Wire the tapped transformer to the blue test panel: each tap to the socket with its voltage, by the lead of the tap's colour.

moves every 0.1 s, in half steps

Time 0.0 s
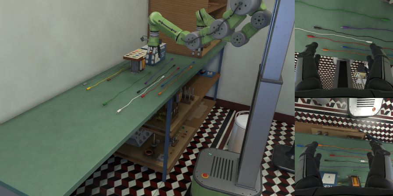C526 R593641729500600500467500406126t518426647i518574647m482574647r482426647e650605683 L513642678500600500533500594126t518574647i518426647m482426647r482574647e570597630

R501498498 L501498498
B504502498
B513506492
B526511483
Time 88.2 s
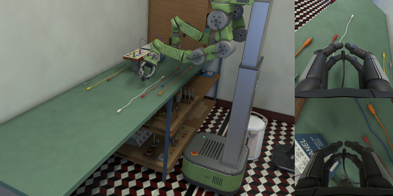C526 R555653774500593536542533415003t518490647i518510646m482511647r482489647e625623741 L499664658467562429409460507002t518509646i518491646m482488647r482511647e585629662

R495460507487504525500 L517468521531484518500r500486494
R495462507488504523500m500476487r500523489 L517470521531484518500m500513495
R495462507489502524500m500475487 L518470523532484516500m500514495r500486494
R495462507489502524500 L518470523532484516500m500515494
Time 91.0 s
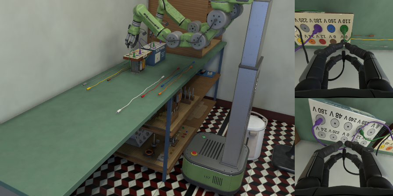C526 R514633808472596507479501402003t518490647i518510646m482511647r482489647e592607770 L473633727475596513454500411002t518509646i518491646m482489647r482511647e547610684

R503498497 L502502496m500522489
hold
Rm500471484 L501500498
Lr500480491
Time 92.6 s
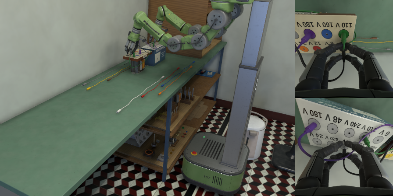C526 R513645808472595510479504402003t518490647i518510646m482511647r482489647e594614768 L472645727473596511454497411002t518509647i518491647m482489647r482511647e550616683

R500504500 L501506498m500524487r500477489
R503506499 L503506499
R503504497m500469482 L503506499t500502500m500525487
R503504497
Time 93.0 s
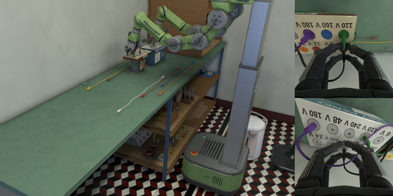C526 R513645808472595510479504402003t518490647i518510646m482511647r482489647e594615768 L472645727472595512454497411003t518509646i518491647m482490647r482511647e550617683

Rr500531483
Lr500476488
Lt500501501
hold
Rr500531482 Lr500475488
R501506498 L503508499
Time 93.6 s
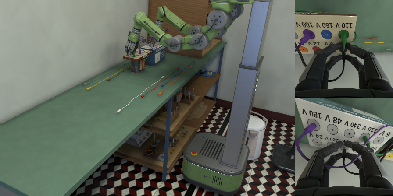C526 R513645808472595510479504402003t518490647i518510646m482511647r482489647e594615768 L472645727472595512454497411003t518510647i518491647m482490647r482511647e550617683

R501512498 L503512499m500526487
R501514498m500468481 L503516499
R503516499r500531482 L502518501
R500512500 L502514501t500501501r500474487
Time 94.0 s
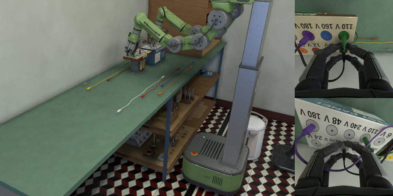C526 R513646808471595510479504402003t518490647i518510646m482511647r482490646e594616768 L472647727472595512454497411003t518510647i518491647m482490647r482511647e550617683

Rt500503500i500498500m500479490r500520491 Lt500499501i500502500m500516493r500484493
R501508498t500506500i500495500m500493498r500506498 L501510498t500495500i500505500m500505498r500494498
R501506498m500498499r500502499 L500508500t500495500m500502499r500498499
R500504500t500506500i500495500m500499500r500501500 L500506500t500494500i500505500m500501500r500498500
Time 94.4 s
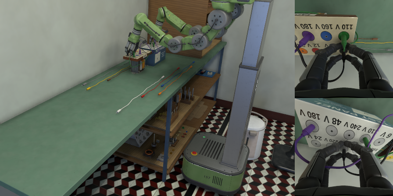C526 R514647808471595510479504402000t518494647i518508647m482511647r482488647e594616768 L472647727472595512454497411000t518508648i518492647m482489647r482512647e550618683

Rt500498500i500502500m500498500r500503500 L500504500t500502499i500498500
Rt500491499i500507499m500503500r500498500 Lt500509498i500492499m500497500r500503499
Rt500490499i500507499m500504499r500497499 Lt500511498i500491498m500496499
Rr500496499 Lt500511499i500492499m500496499r500504499
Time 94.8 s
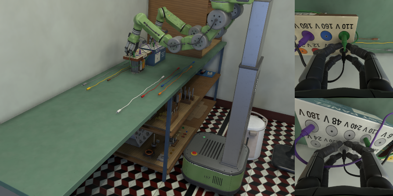C526 R513647808472595510479504402008t518488647i518512647m482514647r482487647e594616768 L472647728473595511454497411009t518513645i518487646m482486647r482514647e550617683

Lt500508500i500497500r500502500
Ri500502500m500501500r500499500 Lm500499500
Lt500503501
Rm500499500 Li500501500m500501500
Lt500500502
hold
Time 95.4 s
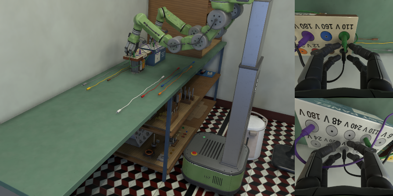C526 R513647808472595510479504402014t518485647i518515647m482515646r482484646e594616768 L472647728473596511454497411018t518518646i518484646m482485646r482516646e550618683

Lt500499502
Lt500499501r500499500
Lt500499501
Lt500499501
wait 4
Lt500501500
hold
R503496497
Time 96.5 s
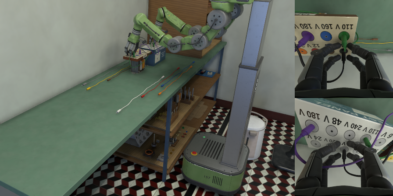C526 R513647808472595510479504402014t518485647i518515647m482515646r482484646e594616768 L472647727473596511454497411015t518515647i518484646m482485646r482515646e550618683

hold
hold
hold
R500474500496500500500 L501474498503500499500t500500499
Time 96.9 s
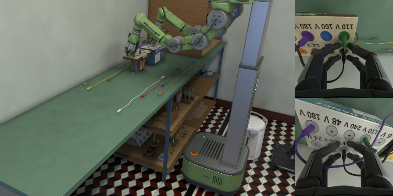C526 R514647808472596510479504402014t518485647i518515647m482515646r482484646e594616767 L472647727473596511454497411015t518515647i518484646m482485646r482515646e550618683

R498454499493500501500 L500454500505500498500
R498460499493500501500 L500460500
L503484499501500498500
R502496496500500500500
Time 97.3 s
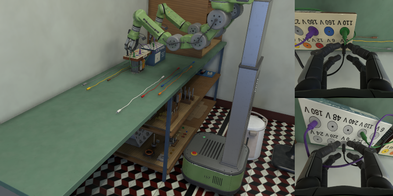C526 R513641808471596506479500402014t518485647i518515647m482515646r482485646e593612770 L472641728474596513454500411015t518515646i518484646m482485646r482515646e548614683

hold
Rt500500499
Rt500504499i500497500m500498500r500502500 Lt500499500i500502500m500502500r500498500
R503498499t500505500i500495500m500496500r500504500 Lt500496500i500504500m500504500r500495500
Rm500496500r500504500 Li500504500m500504500
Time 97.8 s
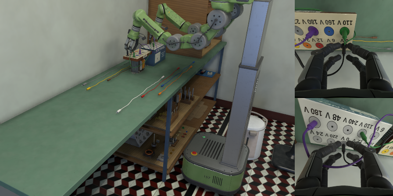C526 R513641808471596506479500402010t518488646i518513647m482514646r482486646e593612769 L472641728474596513454500411012t518514646i518486646m482486646r482514647e548614683

Rt500504500i500495500m500496500r500505500 Li500504500m500504500r500495500
Rt500505500i500495500m500496500r500505500 Lt500496500i500504500m500504500r500495500
Rt500505500i500495500m500496500r500505500 Li500504500m500504500r500495500
Rt500505500i500495500m500495500r500505500 Lt500496500i500504500m500504500r500495500
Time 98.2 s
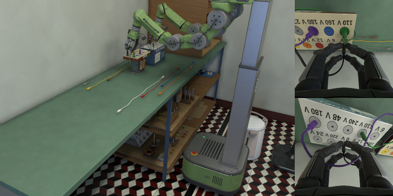C526 R513641808471596506479500402000t518493647i518508647m482509646r482491647e593612769 L472641728474596513454500411003t518509646i518490646m482491646r482508647e548614683

Rt500505500i500494500m500495500r500505500 Lt500496501i500505500m500505500r500495500
Rt500506500i500493500m500495500r500506500 Li500505500m500505500r500494500
Rm500494499r500507499 Lt500495500i500505500m500506499r500493499
Ri500493498m500492499r500508499 Lt500493499i500507499m500508499
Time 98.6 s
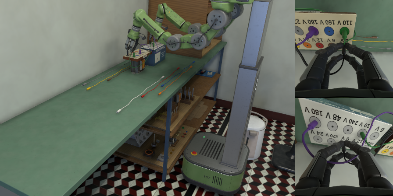C526 R513641808471596506479500402000t518495649i518507649m482508648r482493648e593612769 L472641728474596513454500411000t518507648i518492648m482491648r482507648e548614683

Rt500512494i500482491m500485493r500515493 Li500508499m500504499r500496498
Rt500529482i500460472m500462475r500537475 Lt500481490i500527485m500527485r500472484
Rt500541467i500446448m500448451r500552451 Lt500466476i500546463m500546463r500452461
Rt500544462i500444439m500446443r500553443 L501502498t500457462i500555440m500555442r500444439
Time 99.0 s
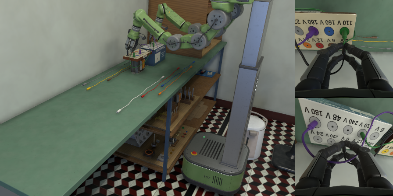C526 R513641808471596506479500402000t518497647i518506649m482506648r482494648e593612769 L472641728474596513454500411000t518504647i518495648m482495647r482504647e548614683

Lt500458464i500553443m500553444r500446441
Rt500541463 Lt500460465i500552444
Rt500541464m500448445 Lt500461466r500446442
hold
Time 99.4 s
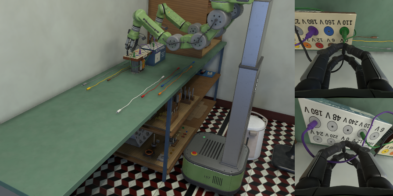C526 R513641808471596506479500402000t518499646i518507649m482505647r482495647e593612769 L472641728474596513454500411000t518503646i518495647m482495647r482504647e548614683

hold
Lt501461466
R503502499 L501504498
R503504499 L501506498
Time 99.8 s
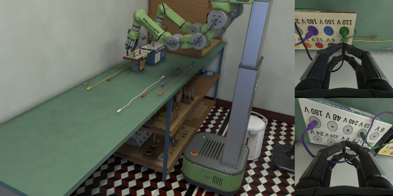C526 R513641808471596506479500402000t518499646i518507649m482505647r482495647e593612769 L472641728474596513454500411000t518502646i518494647m482495647r482504647e548614683

R503510499 L501512498
R502516501 L503518499
R502522501 L502522501
R500526500 L502528501
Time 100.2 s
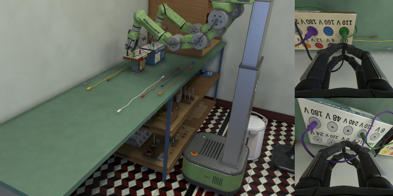C526 R513641808470595507479500402000t518499646i518507649m482505647r482495647e593613769 L472642727473595514454500411000t518502645i518494647m482495647r482504647e548615683

R500530500 L500532500
R500536500 L500538500
R498538499 L499540502
R497538501 L499542502m500553445
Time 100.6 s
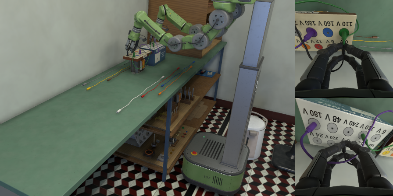C526 R514643808469595507479501402000t518499646i518507649m482505646r482495647e594614769 L472643727471595514454500411000t518502645i518494647m482495647r482504647e549616683

L497542501
R496538500
hold
hold
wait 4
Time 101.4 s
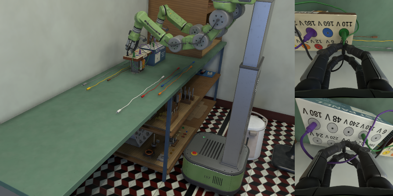C526 R514643808468594508479501402000t518499646i518507649m482505646r482495647e594614769 L472643727471594515454500411000t518502645i518494647m482495647r482504647e549617683

hold
hold
hold
hold
hold
hold
R496538498
hold
Rr500553444
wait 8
R496528498 L497530503
R496518498 L497520503
R496512498 L497512503
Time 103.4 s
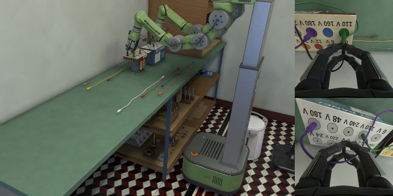C526 R514643808469595507479501402000t518499646i518507649m482505646r482495647e594614769 L472643727472595514454500411000t518502645i518494647m482495647r482504647e549616683

R496506498t500540465i500444440m500449446r500552445 L497508503t500462468i500553445m500552446r500447444
Rt500530477i500452459m500458464r500543463 L497506501t500471478i500544462m500543463r500456461
R498506499t500507493i500480486m500484489r500517488 Lt500493494i500518488m500517489r500483488
Rt500488500i500505497m500508499r500493499 Lt500511501i500494499m500493499r500508499
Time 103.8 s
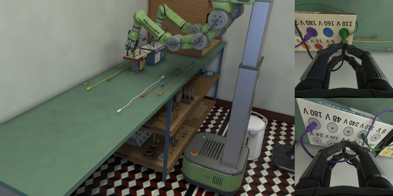C526 R513642808471595506479500402000t518497646i518506648m482505646r482495647e593613769 L472643727474595514454500411000t518503646i518494647m482495646r482504647e548615683

Rt500488500i500509498m500511500r500489500 Lt500513501i500491499m500489500r500512499
Rm500513501r500488501 Lm500488501r500513500
Rm500514503r500493501 Lt500505501i500493501m500488502r500512501
Rt500498501m500512503 L503498499m500496501r500504501
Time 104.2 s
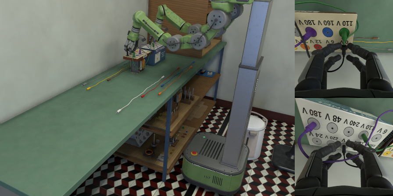C526 R513644808472596506479500402012t518486646i518514646m482515646r482484646e593613769 L471644728474596513454500411013t518516647i518486646m482484646r482516646e548615683

R503494497m500502501 L505494498m500500501r500499501
R506476496m500497500r500501500 L508476497m500502500
R508456497t500496500i500504500m500499500r500497500 L509454495t500504500i500496500m500498500r500501500
R512442497t500495500 L511438494
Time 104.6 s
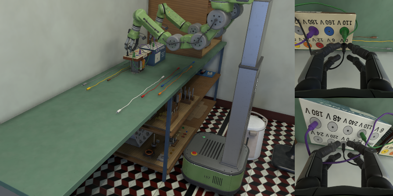C526 R514639808471596506479500402015t518484647i518515646m482517647r482484646e593611769 L472639727474596513454500411015t518516647i518485646m482484647r482516647e548613683

R517436497t500495499i500504500m500502500 L515434491t500503500r500503500
R522438499502498496500t500498500 L523438484496502500500
R530446500504496491500t500501500 L530452476488506501500
R550470507506492481500t500501500 L543480462477512503500
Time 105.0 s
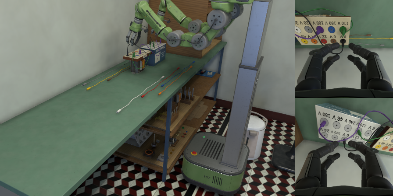C526 R518627808474596507480502402023t518480647i518519646m482519647r482481647e593604770 L476627724473596511452497412021t518519647i518481646m482481647r482519647e549608684

R570494516510488472500 L557510446463518503500
R584514522514484463500 L568532436455522504500
R594526524517482457500 L572540431450526504500
R599534524518480455500 L574544428450526504500
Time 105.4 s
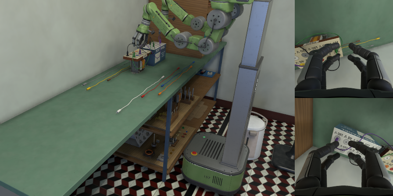C526 R534628812496599515493514401022t518481646i518519646m482519647r482481647e598598768 L489631712470594488441471425021t518519647i518481646m482481647r482519647e562610680

R599536524520478454500 L572546427450526504500
R599536524520478454500 L571546429448524503500
R597536523518480453500 L571548429448526503500
R595538522518480453500 L565548433450526500500
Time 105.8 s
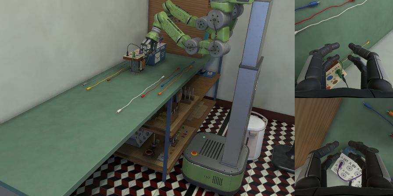C526 R555635818523593529514526404022t518481646i518519646m482519647r482481647e606598763 L503640696462584463430447451021t518519647i518481646m482481647r482519647e579618672

R592540519518478453500 L559548436452526494500
R583544506518476453500 L544548445456526487500
R572550490518474455500e539554462 L531548450458526477500e531502474
R562554475517472457500e541566457 L522548455460526471500e519494482
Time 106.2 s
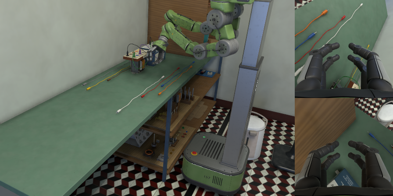C526 R573643820544578545538529412022t518481646i518519646m482519647r482481647e613606756 L512649684459573445419443484021t518519647i518481646m482481647r482519647e590622665

R556558463514470458500e546566455 L519550456461526470500
R552560457514470458500e549564454 L519550458461526470500e508504492
R550558457513470460500 L519548458463526470500
R551560455513470460500 L520548461464526469500
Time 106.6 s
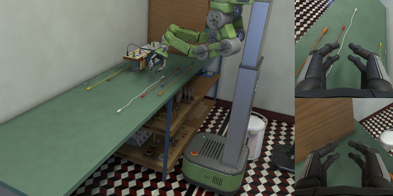C526 R584655812552558563564522427022t518481646i518519646m482519647r482481647e624619747 L516659675463565433409462514021t518519647i518481646m482481647r482519647e593622662

R551560455513470460500 L520550461464526469500
R551560455513472460500 L519550462463524470500
R550560457512472464500 L519552462464524473500
R546556459509476469500 L521552463471522476500
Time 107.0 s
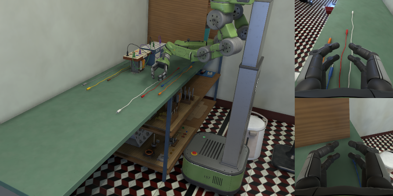C526 R594667803550537578582508444022t518481646i518519646m482519647r482481647e636625740 L519669667463553424408489537021t518519647i518481646m482481647r482519647e595625659

R541548466506484476500 L519546467478516481500
R525528478504492486500 L512528479487508490500
L504510491495504496500
hold
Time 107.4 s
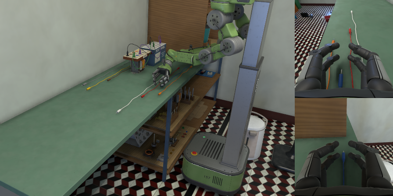C526 R599673799547529584587500451022t518481646i518519646m482519647r482481647e641628739 L522676662461548421411502545021t518519647i518481646m482481647r482519647e597627657

R502500501 L502498501
R504504502
R506522507
R509540515
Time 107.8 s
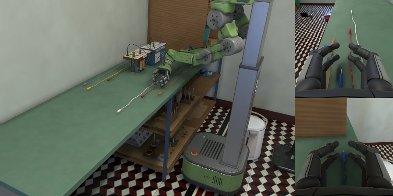C526 R600675799547529583587500451022t518481646i518519646m482519647r482481647e641628739 L522676662461549422411502545021t518519647i518481646m482481647r482519647e597627657

R507544514500498500500
R504534506
R502518501
hold
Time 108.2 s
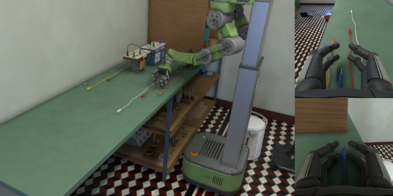C526 R600682802547528584587500451022t518481646i518519646m482519647r482482646e640632739 L522676662461549422411502545021t518519647i518481646m482481647r482519647e597627657

Rt500505500i500496500m500495500r500504500
Rm500495500
Ri500496500m500495500
Rt500505500i500496500m500493499r500506500
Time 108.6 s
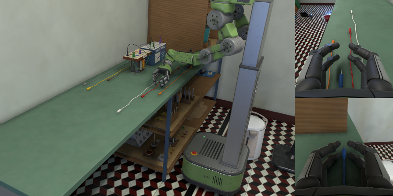C526 R600682801546529584587500452014t518485646i518516646m482519648r482482647e640632739 L522676662461549422411502545021t518519647i518481646m482481647r482519647e597627657

Rt500505500i500496500m500492499
Ri500496500r500507499
Rt500505500i500496500m500493499r500508499
Rt500505500i500496500m500494499r500508499
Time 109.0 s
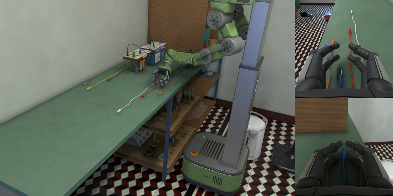C526 R600682801546529584588500452005t518491646i518511646m482512647r482484648e640632739 L522676662461549422411502545021t518519647i518481646m482481647r482519647e597627657

Rt500505500i500496500m500494500
Ri500496500m500499500r500504499
Rt500496500i500501500r500507498
Rt500496500i500501500m500499499r500508497
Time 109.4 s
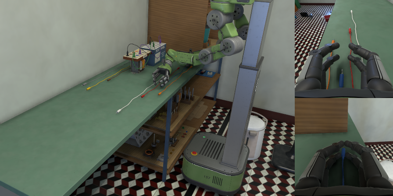C526 R600682801546529584588501452000t518494647i518509647m482510647r482485648e640632739 L522676662461549422411502545021t518519647i518481646m482481647r482519647e597627657

Rr500509497
Rr500510497
R507498499497502501500m500498499r500511496
R507484499r500512496
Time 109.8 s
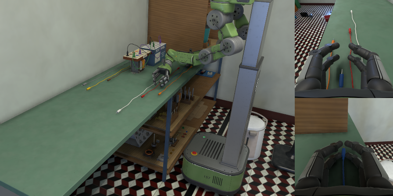C526 R600682801546529584587501451003t518491647i518510647m482511647r482487648e641632739 L522676662461549422411502545021t518519647i518481646m482481647r482519647e597627657

R503472497495504507500r500511496
R502468496494508513500m500495498
R501472494492514518500
R500474491489516524500m500493497r500509496
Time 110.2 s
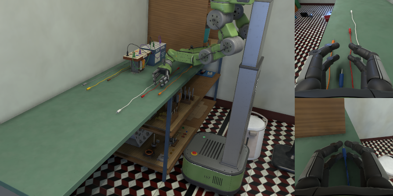C526 R600676801548537580584506447003t518491647i518510647m482514648r482490647e642629739 L522676662461549422411502545021t518519647i518481646m482481647r482519647e597627657

R500478491489518526500m500492497
R500478491488518527500m500491497
R500480491488518527500m500490497 L509496509497500503500
R500478491489518526500 L525488528490502507500
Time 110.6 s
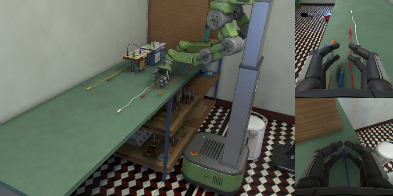C526 R600672799548553570575516436003t518491647i518510647m482514648r482490647e644626739 L522675663461548421411502545021t518519647i518481646m482481647r482519647e597627657

R501480492489518526500m500489496 L535484544484504511500
R501480492488518527500m500488496 L538490547484506512500
R501480492488518527500m500487496 L536496547484506511500
R500480489486518527500m500487495 L535504544484504511500
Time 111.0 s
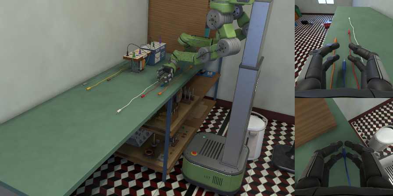C526 R600669797545568558562523425003t518491647i518510647m482513648r482490647e645624739 L529673672455535418413500549021t518519647i518481646m482481647r482519647e597626662

R500484491491514520500m500487495 L528506535488502508500
R500492496495508511500m500487495
hold
Rm500486494r500511496
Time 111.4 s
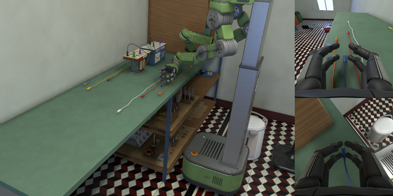C526 R599667796542575552554525420003t518491647i518510647m482512647r482489647e646623739 L533674677453529417413500549021t518519647i518481646m482481647r482519647e596625666

L501498498
Rm500486494 L498512499
R503498499m500486494r500512495 L493534497500498500500
Rm500486494r500513495 L491544496
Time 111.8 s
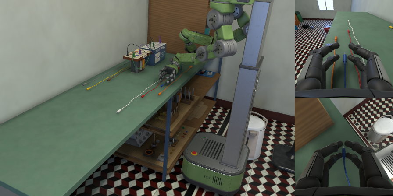C526 R599667795542574552555525420003t518491647i518510647m482511647r482488647e646623739 L532677677453529417413500549021t518519647i518481646m482481647r482519647e595627667

L495538498
Rm500485494 L498524499
Rr500514494 L501512498
Rm500485493 Lt500497500i500502500m500504500r500498500
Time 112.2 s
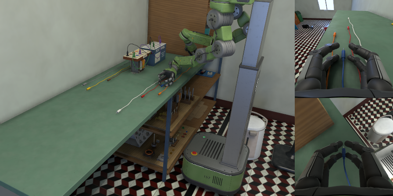C526 R600667795542574552555525420003t518491647i518510647m482511647r482488647e646623739 L531682677453529416413500549021t518519647i518481646m482480647r482518647e594630669

Rm500485493r500515494 Lt500494500i500504500m500505500r500495500
R498500499 Li500504500m500505500
Rr500516493 Lt500494500i500504501m500506500r500494500
Rm500484493 Lt500494500i500505500m500507499r500493499
